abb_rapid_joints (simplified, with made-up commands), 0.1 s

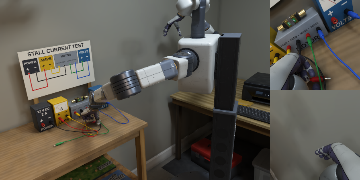R joints -51 82 106 120 99 -106 23, 327 -446 371, 0 0 -100, 100 0 0, 96, tips 15 -12 123, 21 106 124, 4 106 125, -13 107 122, -28 104 102. L joints 95 72 -121 106 70 -28 29, 526 330 -3, -3 -9 -100, -95 31 0, 7, tips 17 -31 106, 18 -63 108, 6 -43 74, -10 -41 66, -21 -39 60. Torso joints 691. Base. Camera -215 1257 614, 43 -83 -35, -90 -44 -6
T_ROB_R: MoveAbsJ [-50.6,82.4,106.0,119.7,99.1,-106.0,23.4], v10, fine, tool0;
T_ROB_R: g_MoveTo 96.0;
T_ROB_R: Set_thumb [14.9,-12.0,123.1];
T_ROB_R: Set_index [21.1,105.6,124.2];
T_ROB_R: Set_middle [3.9,106.3,125.3];
T_ROB_R: Set_ring [-12.6,106.7,121.6];
T_ROB_R: Set_little [-28.1,104.4,102.2];
T_ROB_L: MoveAbsJ [94.8,72.2,-121.3,106.4,69.9,-27.5,29.3], v10, fine, tool0;
T_ROB_L: g_MoveTo 7.1;
T_ROB_L: Set_thumb [17.3,-31.0,106.1];
T_ROB_L: Set_index [17.7,-63.1,108.0];
T_ROB_L: Set_middle [6.1,-43.1,74.0];
T_ROB_L: Set_ring [-9.8,-40.6,65.9];
T_ROB_L: Set_little [-21.0,-38.6,59.6];
Set_torso [690.8];
Set_base [0.0,0.0,0.0];

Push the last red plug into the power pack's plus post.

T_ROB_L: MoveAbsJ [94.1,71.7,-121.2,106.1,68.9,-27.0,30.1], v30, fine, tool0;
T_ROB_L: g_MoveTo 2.4;
T_ROB_L: Set_thumb [17.3,-33.6,106.1];
T_ROB_L: Set_index [18.7,-58.2,108.0];
T_ROB_L: Set_middle [6.0,-43.4,74.9];
T_ROB_L: Set_ring [-9.9,-40.7,65.3];
T_ROB_L: Set_little [-20.6,-38.5,59.1];
Set_base [0.1,0.0,0.0];
